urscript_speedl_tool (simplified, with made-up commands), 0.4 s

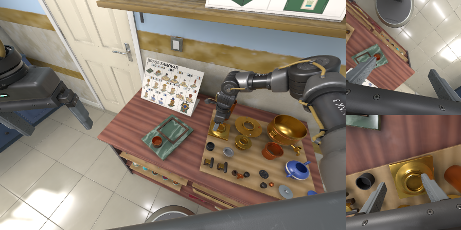R 252 637 471, 0 100 0, 38 0 93, 73. L -242 235 167, 0 100 0, -99 0 -13, 110. Camera 1537, 0 77 64, 100 0 0

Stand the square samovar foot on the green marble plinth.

right: speedl(in_tool([-0.060, 0.045, 0.039, 0.01, 0.00, -0.01]), a=5)
right: rq_move(85)
left: speedl(in_tool([0.000, 0.000, 0.000, 0.00, 0.00, 0.00]), a=5)
left: rq_move(0)
